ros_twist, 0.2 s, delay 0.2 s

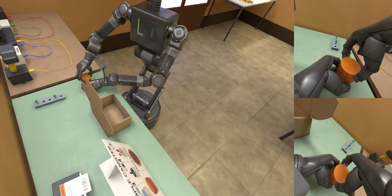R 478 -203 877, 0 0 -100, 98 -17 0, 56, tips 15 11 124, 24 82 125, 7 83 125, -10 42 56, -22 42 51. L 479 -198 822, -14 -80 -59, -98 18 0, 51, tips 15 -14 124, 23 -80 125, 6 -80 125, -10 -43 56, -22 -41 51. Base. Camera 964 510 1648, -60 -27 -76, -55 83 14

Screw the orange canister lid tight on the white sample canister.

right_twist: {linear: {x: 0.000, y: 0.000, z: 0.000}, angular: {x: 0.00, y: 0.00, z: 0.00}}
right_gripper: {position: 0.062}
right_thumb: {thumb_x: -0.009, thumb_y: -0.147, thumb_z: 0.022}
right_index: {index_x: 0.008, index_y: 0.080, index_z: 0.009}
right_middle: {middle_x: 0.004, middle_y: 0.083, middle_z: 0.016}
right_ring: {ring_x: -0.001, ring_y: -0.002, ring_z: -0.005}
right_little: {little_x: 0.000, little_y: 0.000, little_z: 0.000}
left_twist: {linear: {x: 0.000, y: 0.000, z: 0.000}, angular: {x: 0.00, y: 0.00, z: 0.00}}
left_gripper: {position: 0.036}
left_thumb: {thumb_x: 0.000, thumb_y: 0.000, thumb_z: 0.000}
left_index: {index_x: 0.000, index_y: 0.000, index_z: 0.000}
left_middle: {middle_x: 0.000, middle_y: 0.000, middle_z: 0.000}
left_ring: {ring_x: 0.000, ring_y: 0.000, ring_z: 0.000}
left_little: {little_x: 0.000, little_y: 0.000, little_z: 0.000}
cmd_vel: {linear: {x: 0.000, y: 0.000}, angular: {z: 0.00}}
